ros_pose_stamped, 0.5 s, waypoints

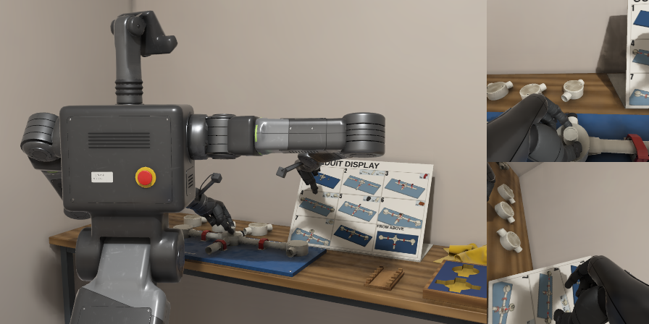R 410 -439 204, 50 -27 -82, 83 42 36, 22, tips 15 21 124, 16 72 125, 7 44 74, -10 40 66, -21 39 59. L 426 -188 60, 2 -56 -83, -100 5 -6, 12, tips 19 -28 124, 16 -66 125, 7 -45 63, -10 -43 56, -22 -42 51. Base. Camera -1348 -410 540, 98 10 -15, 10 -100 -1
right_pose: {position: {x: 0.4105, y: -0.4392, z: 0.2036}, orientation: {x: 0.535, y: 0.791, z: 0.028, w: 0.295}}
right_gripper: {position: 0.0220}
right_thumb: {thumb_x: 0.0151, thumb_y: 0.0210, thumb_z: 0.1242}
right_index: {index_x: 0.0155, index_y: 0.0724, index_z: 0.1255}
right_middle: {middle_x: 0.0065, middle_y: 0.0436, middle_z: 0.0742}
right_ring: {ring_x: -0.0097, ring_y: 0.0404, ring_z: 0.0658}
right_little: {little_x: -0.0214, little_y: 0.0386, little_z: 0.0591}
left_pose: {position: {x: 0.4263, y: -0.1877, z: 0.0598}, orientation: {x: 0.651, y: -0.701, z: 0.222, w: 0.190}}
left_gripper: {position: 0.0123}
left_thumb: {thumb_x: 0.0186, thumb_y: -0.0279, thumb_z: 0.1244}
left_index: {index_x: 0.0160, index_y: -0.0658, index_z: 0.1255}
left_middle: {middle_x: 0.0067, middle_y: -0.0446, middle_z: 0.0629}
left_ring: {ring_x: -0.0105, ring_y: -0.0429, ring_z: 0.0556}
left_little: {little_x: -0.0222, little_y: -0.0423, little_z: 0.0510}
base: {forward: 0.0000, left: 0.0000, turn_left: 0.000}

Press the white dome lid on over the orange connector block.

right_pose: {position: {x: 0.4106, y: -0.4390, z: 0.2038}, orientation: {x: 0.535, y: 0.791, z: 0.028, w: 0.296}}
right_gripper: {position: 0.0222}
right_thumb: {thumb_x: 0.0152, thumb_y: 0.0208, thumb_z: 0.1242}
right_index: {index_x: 0.0154, index_y: 0.0723, index_z: 0.1254}
right_middle: {middle_x: 0.0057, middle_y: 0.0437, middle_z: 0.0737}
right_ring: {ring_x: -0.0097, ring_y: 0.0405, ring_z: 0.0660}
right_little: {little_x: -0.0212, little_y: 0.0386, little_z: 0.0591}
left_pose: {position: {x: 0.4253, y: -0.1875, z: 0.0765}, orientation: {x: 0.651, y: -0.701, z: 0.222, w: 0.189}}
left_gripper: {position: 0.0213}
left_thumb: {thumb_x: 0.0161, thumb_y: -0.0213, thumb_z: 0.1244}
left_index: {index_x: 0.0149, index_y: -0.0726, index_z: 0.1255}
left_middle: {middle_x: 0.0068, middle_y: -0.0442, middle_z: 0.0712}
left_ring: {ring_x: -0.0104, ring_y: -0.0410, ring_z: 0.0606}
left_little: {little_x: -0.0212, little_y: -0.0393, little_z: 0.0572}
